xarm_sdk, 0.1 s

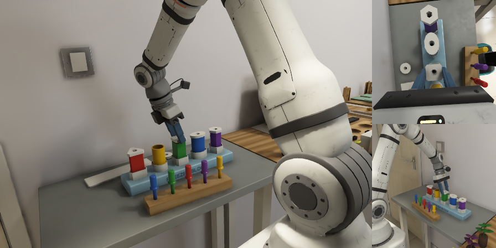R 541 -55 125, -3 -33 -94, -100 8 0, 39. Base. Camera -94 346 409, 78 -54 -31, -58 -81 -6
arm.set_servo_cartesian([540.8, -55.3, 125.0, -180.0, -19.3, -94.9])
arm.set_gripper_position(303)
base.move(0.0, 0.0, 0.0)

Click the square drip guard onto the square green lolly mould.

arm.set_servo_cartesian([540.7, -55.7, 116.7, -180.0, -19.3, -94.9])
arm.set_gripper_position(233)
